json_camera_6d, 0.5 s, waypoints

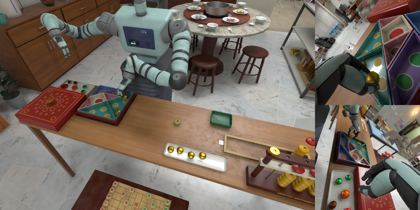R -545 -299 1040, 1 71 70, 54 59 -61, 12, tips 13 27 104, 18 52 105, 3 52 105. L -199 -54 1018, 1 72 70, 54 -59 60, 16, tips 14 -20 105, 12 -59 105, 5 -38 55. Base. Camera 727, -1 -72 -70
{"right": {"position": [-0.545, -0.299, 1.040], "rotation": [0.844, -0.384, 0.373, 0.536, 0.589, -0.605], "gripper": 0.012, "thumb": [0.013, 0.027, 0.104], "index": [0.018, 0.052, 0.105], "middle": [0.003, 0.052, 0.105]}, "left": {"position": [-0.199, -0.054, 1.018], "rotation": [-0.839, -0.371, 0.397, 0.544, -0.589, 0.598], "gripper": 0.016, "thumb": [0.014, -0.020, 0.105], "index": [0.012, -0.059, 0.105], "middle": [0.005, -0.038, 0.055]}, "base": [0.000, 0.000, 0.000]}

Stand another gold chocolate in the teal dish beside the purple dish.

{"right": {"position": [-0.545, -0.299, 1.040], "rotation": [0.844, -0.384, 0.374, 0.536, 0.590, -0.604], "gripper": 0.012, "thumb": [0.013, 0.027, 0.104], "index": [0.018, 0.051, 0.105], "middle": [0.003, 0.051, 0.105]}, "left": {"position": [-0.197, -0.038, 1.036], "rotation": [-0.839, -0.371, 0.397, 0.544, -0.590, 0.597], "gripper": 0.001, "thumb": [0.015, -0.027, 0.104], "index": [0.014, -0.053, 0.104], "middle": [0.005, -0.037, 0.055]}, "base": [0.000, 0.000, 0.000]}
